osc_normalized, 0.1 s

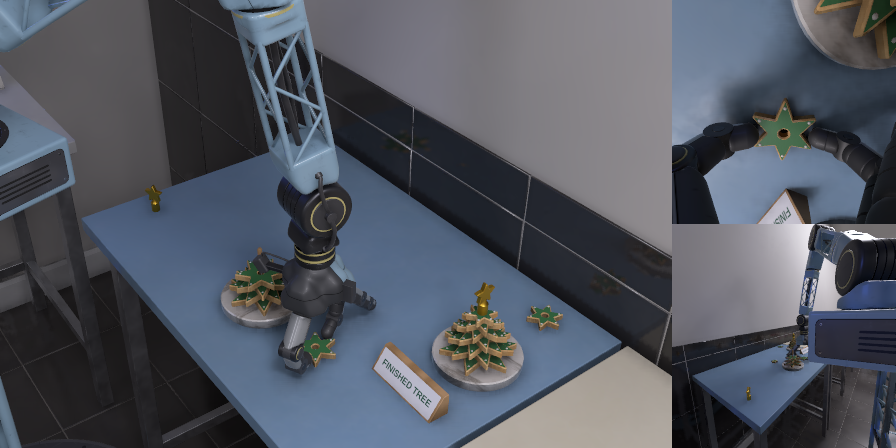R 337 -441 8, 0 1 -100, 98 20 0, 50, tips 0 -38 160, 30 122 159, 0 36 161, -30 125 157. Camera -444 -1141 971, 63 53 -57, 64 -77 -1

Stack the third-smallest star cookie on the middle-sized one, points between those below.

[0.000, 0.000, 0.000, 0.000, 0.000, 0.000, 0.38, 0.000, 0.013, -0.012, 0.000, 0.000, 0.000, 0.000, -0.014, -0.007, 0.000, 0.000, 0.000]
